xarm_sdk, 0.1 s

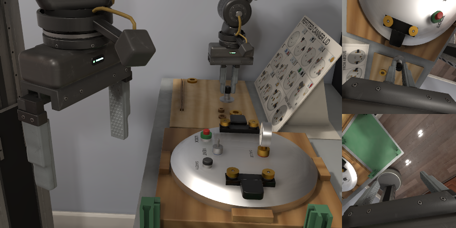R 502 -329 335, 0 0 -100, 0 -100 0, 110. L 393 354 152, 0 0 -100, -83 -55 0, 17. Base. Camera 777 -625 567, -45 78 -43, 86 50 2
right.set_servo_cartesian([502.3, -328.9, 335.3, 180.0, 0.0, 0.0])
right.set_gripper_position(850)
left.set_servo_cartesian([392.8, 353.8, 151.9, -179.9, 0.0, -56.6])
left.set_gripper_position(128)
base.move(0.0, 0.0, 0.0)

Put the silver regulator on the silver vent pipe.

right.set_servo_cartesian([502.3, -329.1, 335.3, 180.0, 0.0, 0.0])
left.set_servo_cartesian([414.2, 288.5, 168.7, -180.0, 0.1, -56.6])
left.set_gripper_position(67)
base.move(0.1, 0.1, 0.0)
